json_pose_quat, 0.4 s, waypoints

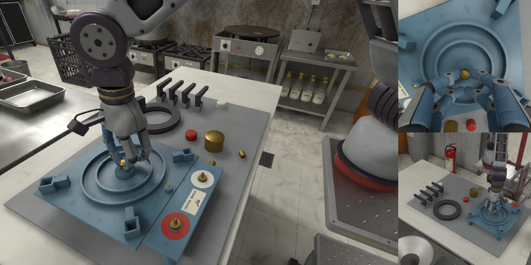R 818 307 89, 0 1 -100, 96 -27 0, 11, tips 18 -13 146, 18 13 146, -18 5 143, -18 -7 143. Base. Camera 553 557 417, 31 -74 -59, -91 -41 4
{"arm": {"position": [0.818, 0.307, 0.089], "rotation": [0.003, -0.798, -0.603, -0.002], "gripper": 0.011, "thumb": [0.018, -0.013, 0.146], "index": [0.018, 0.013, 0.146], "middle": [-0.018, 0.005, 0.143], "ring": [-0.018, -0.007, 0.143]}, "base": [0.000, 0.000, 0.000]}

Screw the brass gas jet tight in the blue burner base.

{"arm": {"position": [0.806, 0.318, 0.089], "rotation": [0.005, -0.985, -0.175, -0.002], "gripper": 0.000, "thumb": [0.018, -0.002, 0.142], "index": [0.018, -0.003, 0.139], "middle": [-0.018, -0.002, 0.139], "ring": [-0.018, 0.001, 0.140]}}
